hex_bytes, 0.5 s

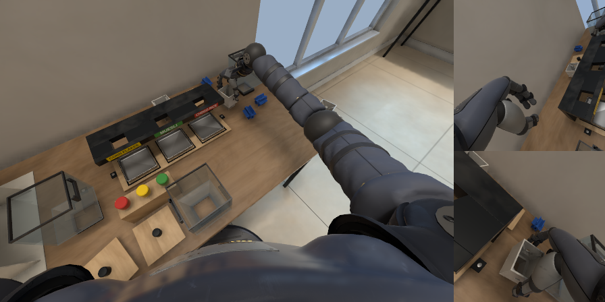R 6 493 606, 0 100 0, -69 0 72, 89, tips 15 -5 124, 24 99 126, 7 98 126, -10 40 66, -22 39 59. L -461 229 210, 0 97 25, -1 25 -97, 16, tips 15 -31 124, 24 -62 125, 7 -62 125, -9 -40 66, -21 -39 60. Base. Camera 1311, 0 85 52, 100 0 0

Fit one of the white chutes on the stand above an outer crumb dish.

80080080080080080039180286C8018007B980180079E800800800800800800800800800800800800800D4F800800800800800800800800800800800800800800800800800800
